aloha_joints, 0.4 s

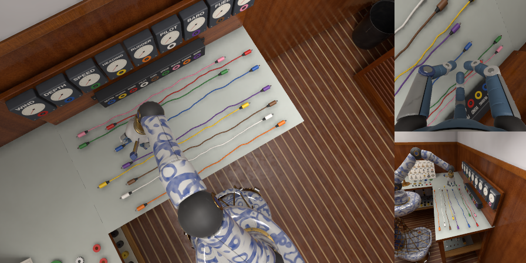R joints -21 39 -20 88 44 56 -38, 594 167 976, 7 39 -92, 94 27 19, 17, tips 0 -17 147, 14 8 146, -14 8 147. Torso joints 562. Base. Camera 342 50 2018, 16 -9 -98, -50 -87 0
[-0.372, 0.689, -0.354, 1.529, 0.770, 0.981, -0.662, 0.12, 0.000, -0.017, 0.147, 0.014, 0.008, 0.146, -0.014, 0.008, 0.147, 0.562, 0.000, 0.000, 0.000]

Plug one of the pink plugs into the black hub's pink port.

[-0.232, 0.929, -0.181, 1.307, 1.064, 0.928, -0.817, 0.13, 0.000, -0.017, 0.147, 0.015, 0.009, 0.147, -0.015, 0.009, 0.147, 0.562, 0.000, 0.000, 0.000]
